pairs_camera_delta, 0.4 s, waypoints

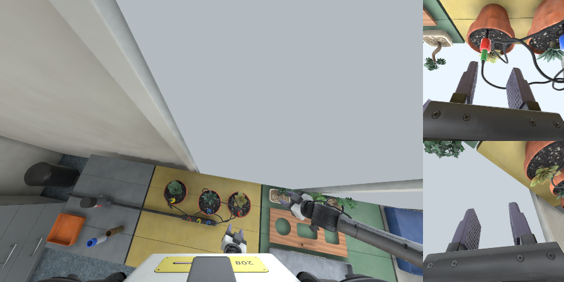R 357 274 667, -27 3 96, -76 60 -24, 44. L 110 427 667, 22 -15 96, -91 -39 15, 44. Base. Head 0 69. Camera 1023, 0 -36 -93

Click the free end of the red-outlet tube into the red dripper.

R: position x=+0 y=+0 z=+0 | L: position x=-72 y=+21 z=-52 rotation rx=-4.6 ry=-2.1 rz=+1.0 | base forward=+0 left=+0 turn_left=+0.0
